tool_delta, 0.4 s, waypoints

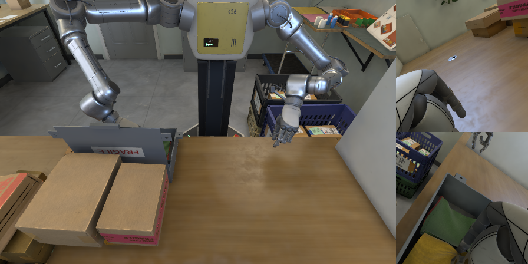R -261 627 580, 0 100 0, 97 0 -23, 0, tips 17 42 134, 18 60 135, 7 48 73, -11 44 66. L 302 588 562, -23 96 -13, 15 16 98, 16, tips 15 -28 134, 17 -73 136, 7 -47 80, -11 -43 72. Base. Camera 682, -1 69 72, 100 1 0

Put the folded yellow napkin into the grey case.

R501508495500500499505t499493500i499506501m500500504r500500506 L500500500500500500501t500500500i500500500m500500500r500500499 B500500500
